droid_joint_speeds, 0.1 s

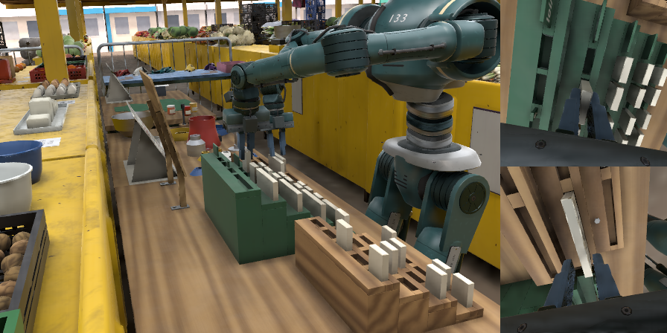R joints 75 79 -104 127 -103 62 -41, 309 -288 119, 0 17 -99, -100 0 0, 25. L joints 89 6 -101 76 -85 70 -21, 480 -62 189, 0 -17 -99, -100 0 0, 11. Torso joints 487. Base. Camera 822 1102 516, -28 -92 -29, -95 30 -5

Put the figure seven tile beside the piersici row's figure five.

[0.00, 0.00, 0.00, 0.00, 0.00, 0.00, 0.00, 0.77, -0.07, -0.01, -0.04, 0.00, -0.06, -0.06, 0.02, 1.00, 0.000, 0.000, 0.000, 0.00]
